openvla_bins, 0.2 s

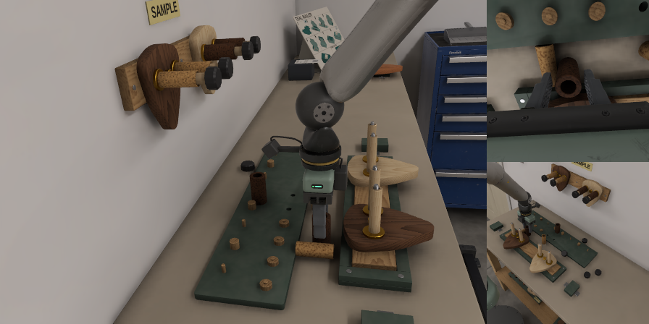R 143 112 749, 9 90 42, 26 -43 87, 45. Base. Camera 482, -9 -90 -42

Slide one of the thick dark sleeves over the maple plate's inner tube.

128 128 128 128 128 128 65 128 128 128
